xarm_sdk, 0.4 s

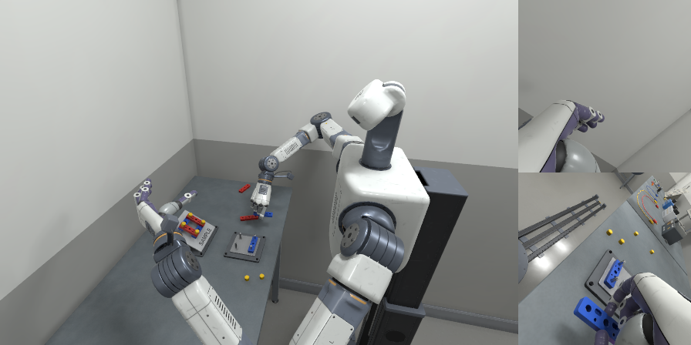R 400 -230 60, 13 0 -99, -6 100 -1, 9, tips 18 30 106, 18 63 108, 7 45 63, -11 42 56, -22 42 51. L 543 188 426, 3 -99 13, -99 -5 -14, 96, tips 15 12 123, 21 -106 124, 4 -106 125, -13 -107 122, -28 -104 102. Camera 204 693 784, 19 -86 -48, -97 -22 0
right.set_servo_cartesian([400.1, -229.5, 59.5, -179.6, 7.6, -176.5])
right.set_gripper_position(77)
right.move_thumb(17.7, 30.1, 106.4)
right.move_index(17.7, 62.8, 108.1)
right.move_middle(6.6, 44.7, 62.5)
right.move_ring(-10.5, 42.1, 55.8)
right.move_little(-22.2, 42.2, 50.7)
left.set_servo_cartesian([542.5, 187.7, 426.0, -48.5, -79.0, 141.0])
left.set_gripper_position(850)
left.move_thumb(15.0, 12.0, 123.1)
left.move_index(21.1, -105.6, 124.2)
left.move_middle(4.0, -106.2, 125.3)
left.move_ring(-12.6, -106.9, 121.5)
left.move_little(-28.1, -104.4, 102.2)

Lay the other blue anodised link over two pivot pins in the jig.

right.set_servo_cartesian([413.5, -203.3, 60.3, -179.6, 8.0, -194.3])
right.set_gripper_position(0)
right.move_thumb(17.7, 36.4, 102.9)
right.move_index(18.9, 53.5, 103.7)
right.move_middle(6.6, 44.7, 62.4)
right.move_ring(-10.7, 42.3, 55.7)
right.move_little(-21.8, 42.2, 50.6)
left.set_servo_cartesian([542.4, 187.8, 425.9, -48.4, -79.0, 141.0])
